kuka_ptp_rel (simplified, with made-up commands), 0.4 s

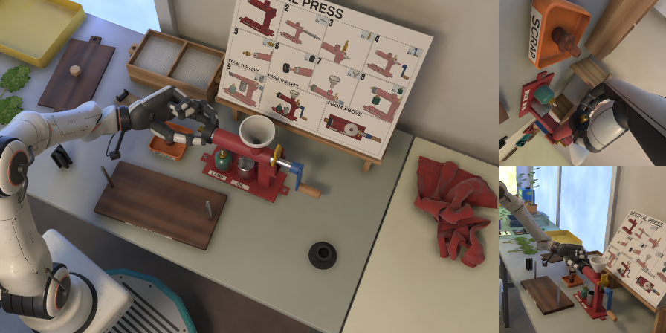R joints -29 15 128 -125 84 19, 598 -17 156, 23 -97 -2, 94 23 -24, 44, tips 20 32 176, 33 98 178, 8 98 178, -15 60 80, -31 59 72. Torso joints 439. Base. Camera 127 -540 1307, 36 29 -89, 62 -78 0

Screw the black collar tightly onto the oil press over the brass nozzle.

PTP_REL {A1 -0.08, A2 0.32, A3 0.18, A4 -1.36, A5 1.15, A6 1.74}
GRIP(29.8)
